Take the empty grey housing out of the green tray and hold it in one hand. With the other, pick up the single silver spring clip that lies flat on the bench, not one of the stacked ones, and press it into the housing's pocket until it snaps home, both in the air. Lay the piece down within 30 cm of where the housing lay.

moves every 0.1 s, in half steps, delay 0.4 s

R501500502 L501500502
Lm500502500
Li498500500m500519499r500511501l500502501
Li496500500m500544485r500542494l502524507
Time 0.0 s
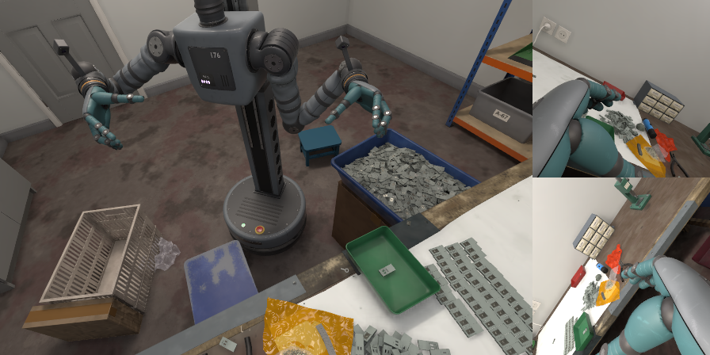C548 R409580373594516469466523409096t515488623i521606624m504606625r487607622l472604602e352608461 L536597372443526422426525562096t515512623i521394624m504394625r487393622l472396602e506643439

Li495500500m501555462r502564467l506554496
Lm502542456r503551448l507561468
Li498500500m502518468r502524456l505539455
Lm501504487r501504479l501511465
Lm500501494l500499483
Lm500500496r500500498
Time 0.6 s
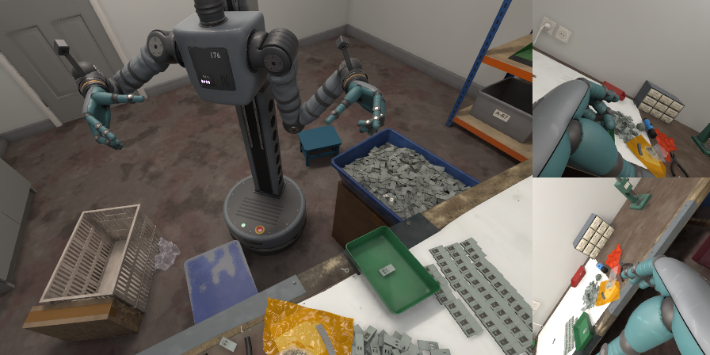C548 R409580373594516469466523409096t515488623i521606624m504606625r487607622l472604602e352608461 L536597372443526422426525562076t515512623i517395624m505447600r488449603l476437606e506643439

Rm500498500 Lr500499496l501500497
Ri498500500m500481499r500489501l500498501 Lr500499496
Ri496500500m500456485r500458494l502476507 Lr500500498
Ri495500500m502445462r502437467l506446496 Lr500500499
Rm502458456r503449447l507439468
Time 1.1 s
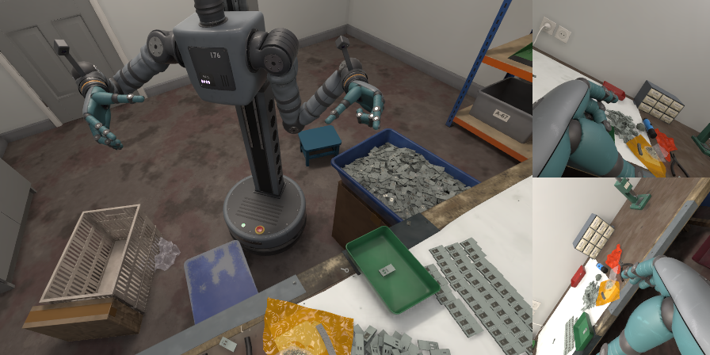C548 R409580374594516469466523409096t515488623i521606624m504606625r487607622l472604602e352608461 L536597372443526422426525562071t515512623i516395624m506456575r490461570l478461561e506643439

Ri498500500m502482468r502476456l505461455
Rr501496479l501489465
Rm500499494l500501483
Ri500499500m500500496r500501495
R502500499503500497500t500506501i500494501l501500497 L505508489t500494501i500505501
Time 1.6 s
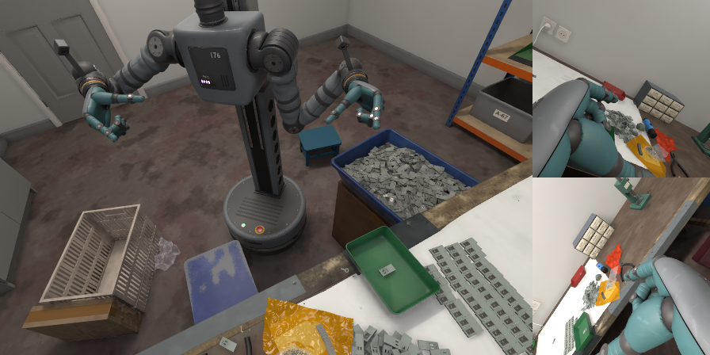C548 R409580374594516469466523409072t515488623i516604624m506545585r490540581l478542587e352608461 L536597372443526422426525562072t515512623i516395624m506456575r490460567l479461560e506643439

R506502491509502490500t500511501i500489501 L514520468504502501500t500489501i500511501
R512504484515502481500t500512501i500485501 L517532445508504500500t500489501i500511501
R517506481518504476500t500513500i500486500 L517542428511506497500t500490500i499512496
R521508480523504475500t500513500i500487500 L513546419514508493500t500489494i499513487
R524510479525502473500t500513500i500488500 L506546415519510490500t500488486i501514483
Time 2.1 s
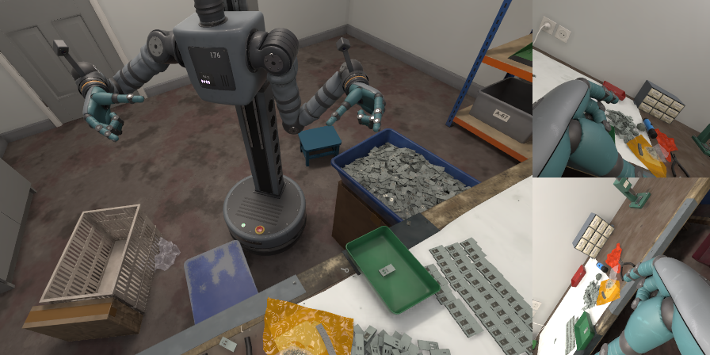C548 R410580373594514469467526409066t515491624i516601625m506544575r490540566l479539560e352608461 L537599370443526422426525563066t515509624i516398625m506456575r490460567l479461560e506643438

R524510479525502473500t500513500i500487500 L498544413520512486500t500488483i501511487
R526510479525504475500t500511500i500488500 L492542412522512485500t501491487i502510494e536490451
R530510478524504477500t500510500i500488500 L489538417523510481500t501489494i501510499
R532512479526504477500t500509500i500489500 L485532424522510477500t501490498i501505500
R534512479528504478500t500509500i499496500 L485528435522510477500t500496500i500505500
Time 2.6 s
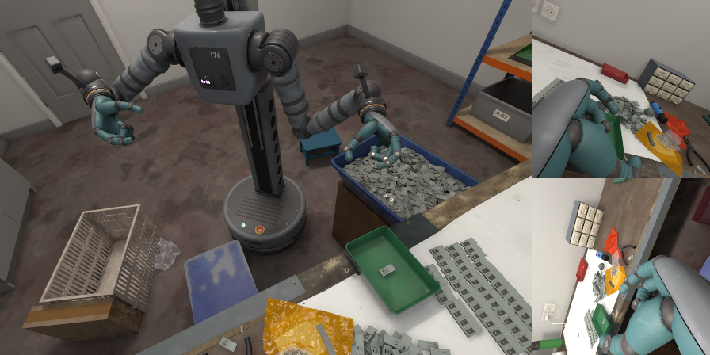C548 R415582367595499468473551418035t515511624i516579625m506544575r490540566l479539560e353610453 L540611349438539432433519572035t516489616i516421611m506456575r490460567l479461560e513643430

R535512482528504478500t500510500i500495500 L487526441522510477500t500499500
R537514482529504480500t500506499i500492498m500500499l500500499 L490522448523510475500i500502500
R542516481531504483500t502521493i504475491m500500497r500500497l500500497 L492516455521508474500t500497500
R543516482531504483500t500502500i500500501m500499500r500499500l500500499 L495514462519508474500t500498500i500501500
R545516484530506485500t501512496i502491497m500500499r500500499l500500499 L498512467519506474500t501495498i501506497m500500498r500500498l500500498
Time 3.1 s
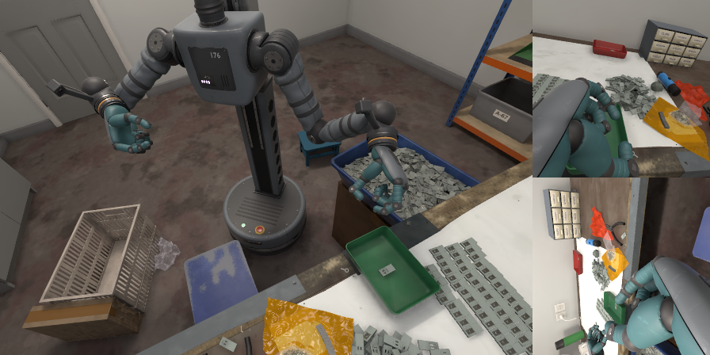C548 R424585360592487463484575435013t515526624i515565625m506544575r490540566l479539560e357613443 L537622328441564450445514582017t517477607i517432608m506456575r490460567l479461560e525639417

R546518486530506485500t499494502i498511503m500500502r500500502l500500502 L503508472519504472500t501498500i500501500m500500499r500500499l500500499
R550522487532508487500 L506506475519504472500t501496499i501504499
R550524487533510490500m500500501 L509504480519504472500t500500501i499497502m500500501r500500501l500500501
R552524490533510491500t500497501 L512502482517504471500
R553526494532512493500 L514500485517502471500
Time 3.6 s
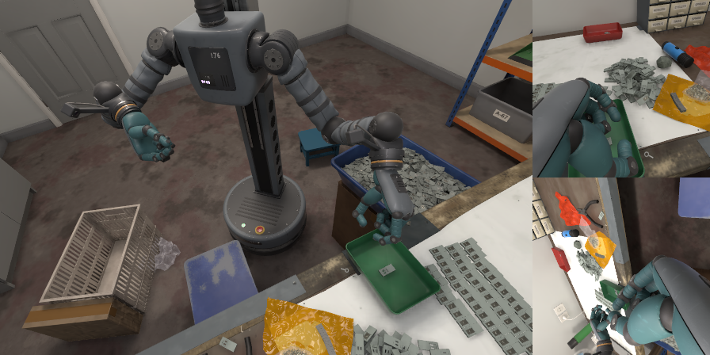C548 R436590355588485454495592460000t516540622i517552623m506543573r490540565l479539558e364614431 L537628317456585470454508589012t517473606i518436607m506456574r490460566l479461559e535630407

R552528496532514497500 L517496488517500471500i500499500
R548528497531516499500 L520494493517500473500
R542526498527516500500 L519492496514500475500
R531522501520514501500 L517492498511500480500
R520516503514510501500 L512492501508500485500
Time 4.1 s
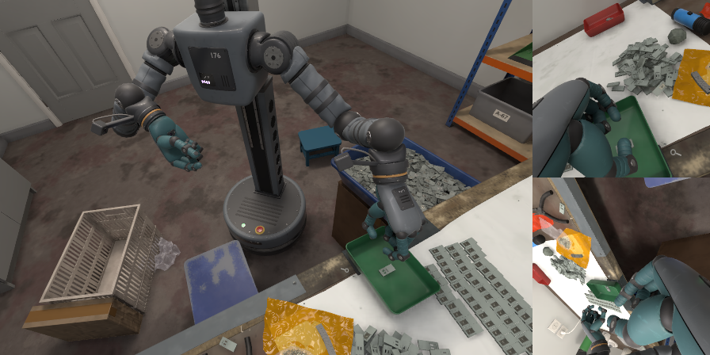C548 R450597351581494442501600491005t515532624i516561625m506544574r490540566l478539560e373614419 L541630312481597488459503591012t517473607i517433608m506456574r490460566l479461560e542620398

R512510503508506502500 L508494502504500491500
Re501494494
hold
hold
hold
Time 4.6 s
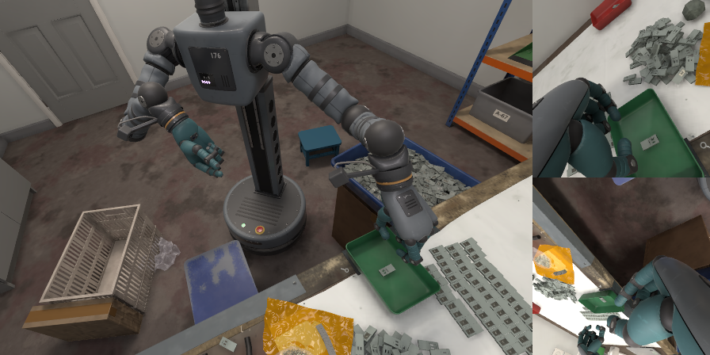C548 R459604350574508433500599511005t515532624i516561625m506544574r490540566l478539560e383613411 L547628311500600500459500591012t517473607i517433608m506456574r490460566l479461560e545612392

hold
hold
R497498503 L497498505
hold
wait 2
R499504504 L499504504
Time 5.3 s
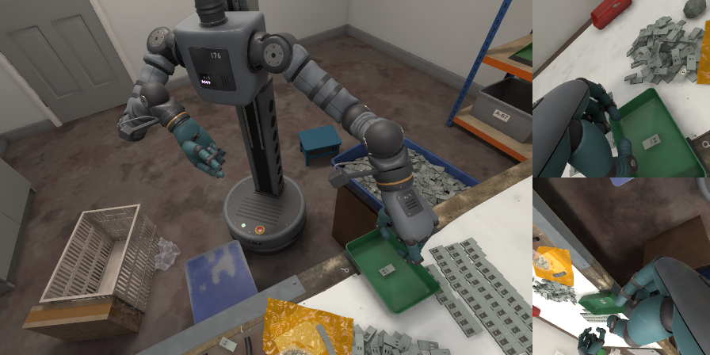C548 R460604350573508432499599511005t515532624i516561625m506544574r490540566l478539560e383613410 L547628311500600500459500591012t517473607i517433608m506456574r490460566l479461560e545611392

R499518504e500518500 L499516504e497518497
R500534502e500534500 L500532502e497534497
R500546502e501544502 L500546502e498542500
R500544502e501542502 L500544502e498542500
R499540504e500540500 L499538504e499540498
R499536504e500538498 L499534504e499538496
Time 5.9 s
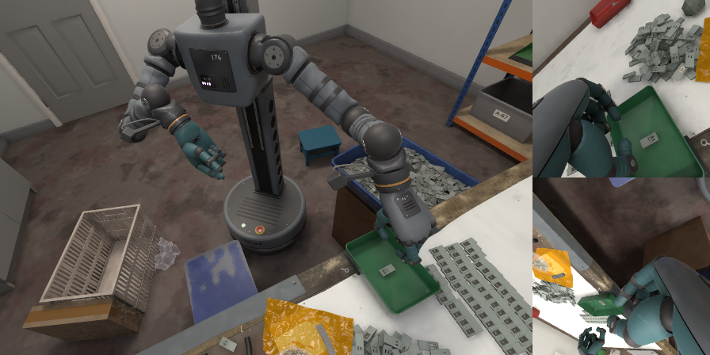C548 R459607350573508432499599511005t515532624i516561625m506544574r490540566l478539560e383614410 L547631311500600500459500591012t517473607i517433608m506456574r490460566l479461560e545613393

R499526504e502532492 L500524502e501532494
L500508502
hold
hold
hold
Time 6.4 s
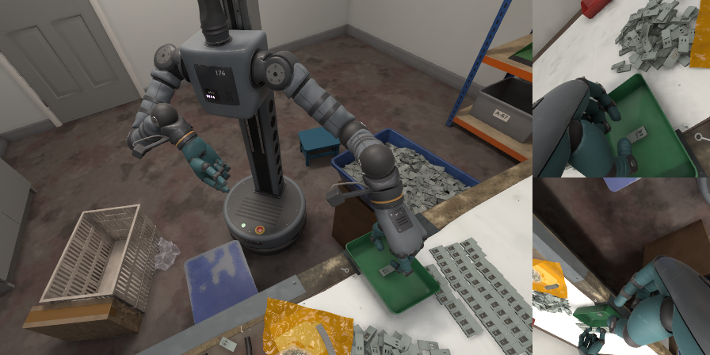C548 R459619350573508432499599511005t515532624i516561625m506544574r490540566l478539560e383626411 L547643311500600500459500591012t517473607i517433608m506456574r490460566l479461560e545625393

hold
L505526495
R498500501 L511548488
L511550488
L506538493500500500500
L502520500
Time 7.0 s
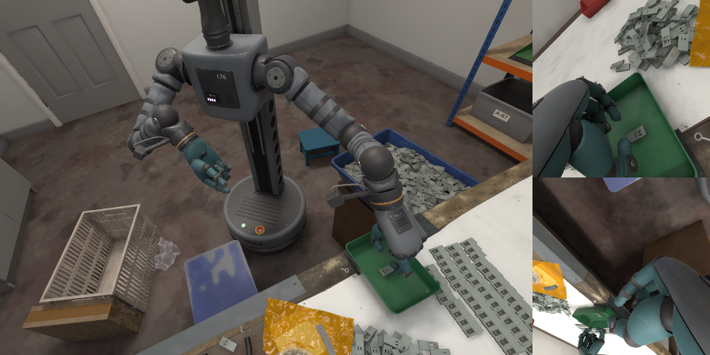C548 R460619350573508432499599511005t515532624i516561625m506544574r490540566l478539560e383627410 L547643311500600500459500591012t517473607i517433608m506456574r490460566l479461560e545626392

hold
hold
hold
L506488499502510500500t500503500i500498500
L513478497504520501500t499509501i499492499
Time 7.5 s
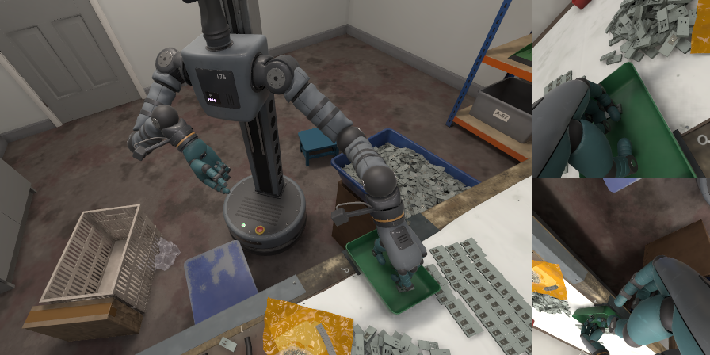C548 R459619350573508432499599511005t515532624i516561625m506544574r490540566l478539560e383627410 L549654309500600500459500591012t517473607i517433608m506456574r490460566l479461560e544630393

L515476497503524503500t498513503i498487502
L515484499503524503500t498511503i498489503
L517490498504522501500i499493503
L515492497502520500500
L508494500500514500500
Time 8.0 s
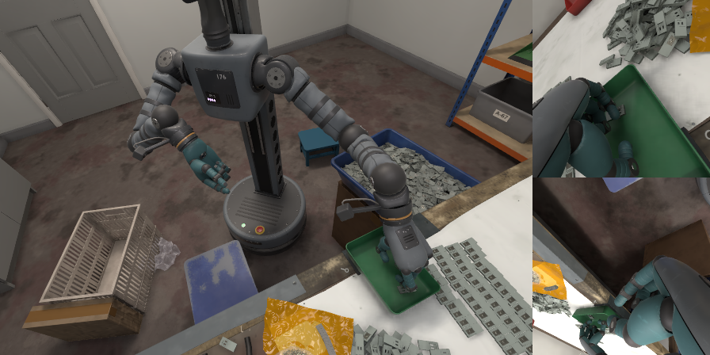C548 R459619350573508432499599511005t515532624i516561625m506544574r490540566l478539560e383627410 L551651308499600502468498595020t517478607i517429608m506456574r490460566l479461560e545627393

hold
L499498504500500500500
hold
hold
L495512503
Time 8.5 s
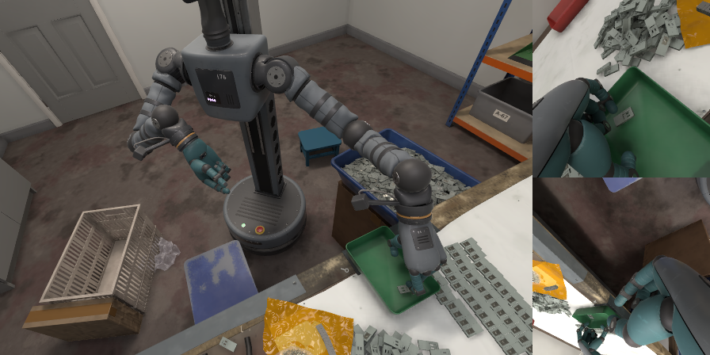C548 R459619350573508432499599511005t515532624i516561625m506544574r490540566l478539560e383627410 L555649307499600505485495599033t515487610i515419611m506456574r490460566l479461560e547623391

L491524504
L493526504
L497520503
L499512504
L499506504
L499502506
L496500509
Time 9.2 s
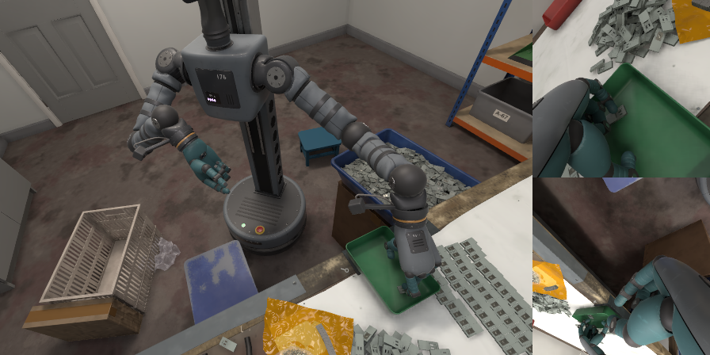C548 R459619350573508432499599511005t515532624i516561625m506544574r490540566l478539560e383627410 L554653307499600505485495599033t515487610i515419611m506456574r490460566l479461560e546625392

L494498515
L495498521
L494498523
L492498523
L492498523
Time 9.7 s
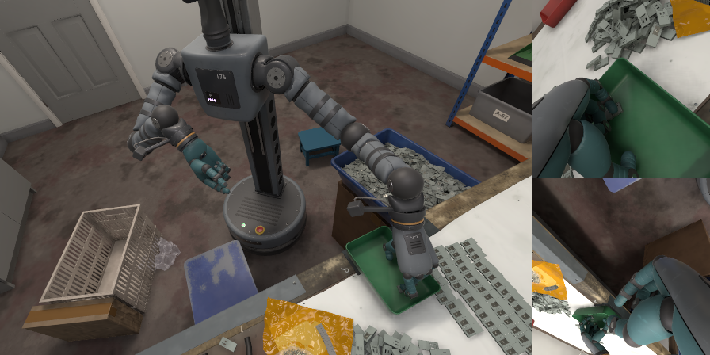C548 R459619350573508432499599511005t515532624i516561625m506544574r490540566l478539560e383627410 L554656308499600505485495599034t515487610i515419611m506456574r490460566l479461560e546626393

L495500519
L497500512
L497498505
L497492503
L500484502t501498497i501503496
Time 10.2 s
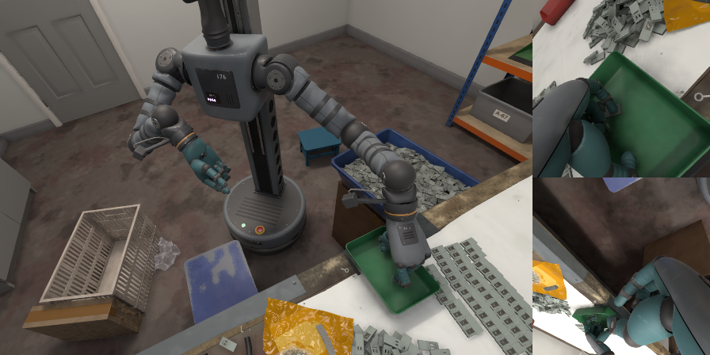C548 R459619350573508432499599511005t515532624i516561625m506544574r490540566l478539560e383627410 L552655314499600505485495599034t515487610i515419611m506456574r490460566l479461560e547629398

L501482496t501492497i501509497
L500486490498500500500t502489497i502512497
L502492482496500499500t501489499i501510500
L504496476494500499500t501497500
L504498476494500499500t500501500
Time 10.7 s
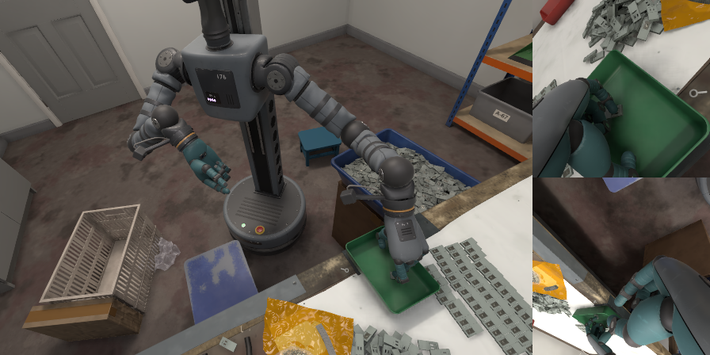C548 R459619350573508432499599511005t515532624i516561625m506544574r490540566l478539560e383627410 L552654315499600505485495599033t515486609i516420610m506456574r490460566l479461560e548629398

L503498480t500502500
L501498486496500499500t500499499
L500498490t500497500
Lt500495498i501506497m500500499r500500499l500500499
Lt500498500i500501500m500500501r500499500l501500500
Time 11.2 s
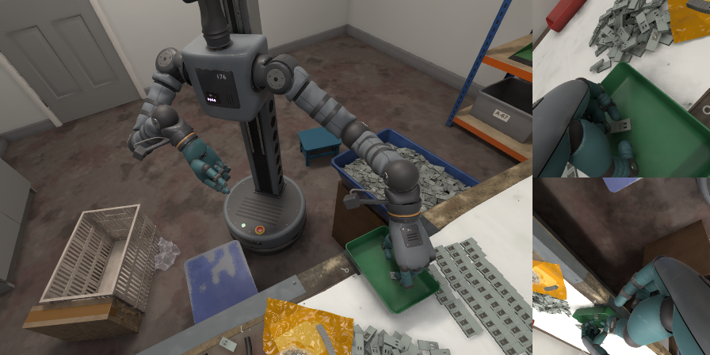C548 R459619350573508432499599511005t515532624i516561625m506544574r490540566l478539560e383627410 L553652309499600502485498599016t517476607i517432608m506456574r490460566l479461560e547627395

Lt500496499i500504499m500500499r500500499
Lt500500501i499497501m500500501r500500501
Li500498500r499500500
L500500502500508500500r499500500
L499502504500516500500r500500499
